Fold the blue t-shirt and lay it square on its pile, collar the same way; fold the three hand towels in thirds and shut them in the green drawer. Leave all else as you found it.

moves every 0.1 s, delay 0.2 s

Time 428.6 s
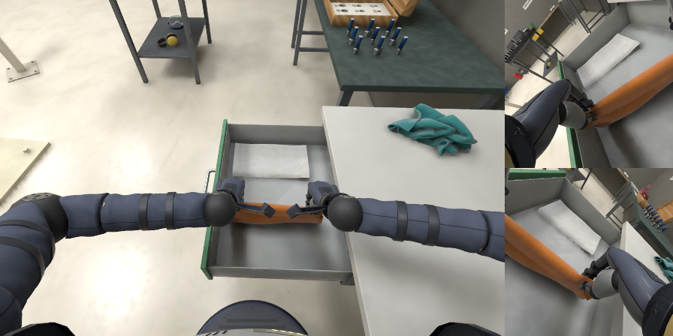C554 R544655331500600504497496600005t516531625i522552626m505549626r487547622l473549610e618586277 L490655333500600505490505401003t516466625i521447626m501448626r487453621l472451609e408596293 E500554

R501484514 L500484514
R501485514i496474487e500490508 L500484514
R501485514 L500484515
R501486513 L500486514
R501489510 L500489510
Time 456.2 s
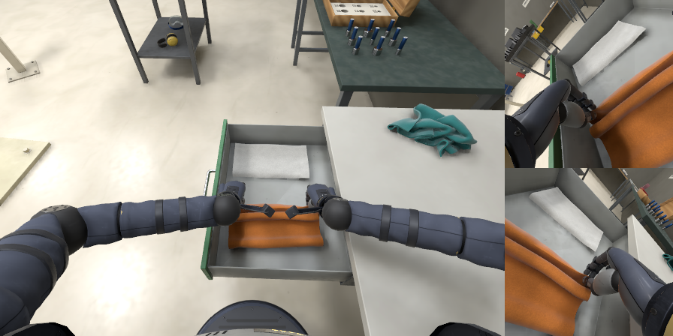C554 R547667337503600505498495600000t516544622i519560625m504558624r487553622l473556609e615591277 L489667339497600505491504400000t515463625i522448626m502449626r488453622l472452609e412601291 E500554

R501481504 L500482504
R500481503501500500500e504490504 L500482503501500500500
R500481503 L500481503
R500481503501500500500 L500481503501500500500
R500481502 L500481502
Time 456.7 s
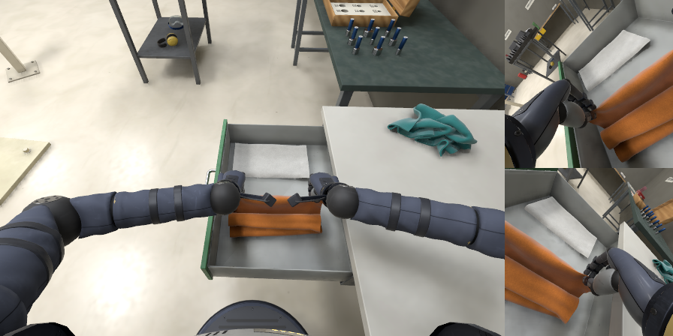C554 R547657339503600506498494600000t516544622i519560625m504558624r487553622l473556609e617587278 L489658341497600506491506401000t515463625i522448626m502449626r488453622l472452609e411598293 E500554

R500481502501500500500 L500481501501500500500
R500481502 L500480502
R500481501501501499500 L500480502501500500500e498491506
R500480502 L500481502e498491506
R500481502501500500500 L500481502501500500500e498492505
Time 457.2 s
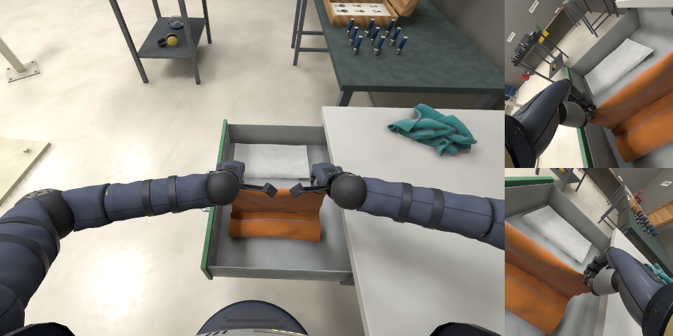C554 R547647341503600508498492600000t516544622i519560625m504558624r487553622l473556609e619583279 L489648343497600508491508401000t515463625i522448626m502449626r488453622l472452609e410595295 E500554

R500481501 L500481501
R500480501501500500500 L500481501501500500500
R500480501502500500500 L501481501
R500481501 L500481501501500500500
R500481501501500500500e503490503 L500480501502500500500
